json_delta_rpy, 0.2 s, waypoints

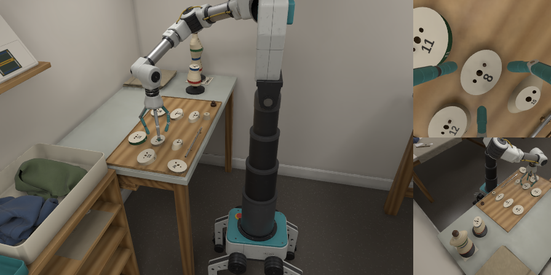R 490 -92 857, 0 0 -100, -99 13 0, 82, tips 0 -47 199, 41 24 199, -41 23 200. Base. Camera 60 1122 1652, 14 -83 -55, -99 -14 -3

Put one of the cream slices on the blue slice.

{"arm": {"position": {"x": -1.0, "y": -1.1, "z": -18.1}, "thumb": {"thumb_x": 0.0, "thumb_y": -0.2, "thumb_z": 0.0}, "index": {"index_x": 0.0, "index_y": 0.1, "index_z": -0.1}, "middle": {"middle_x": -0.2, "middle_y": 0.0, "middle_z": 0.0}}, "base": {"forward": 0.1, "left": 0.1, "turn_left": 0.0}}
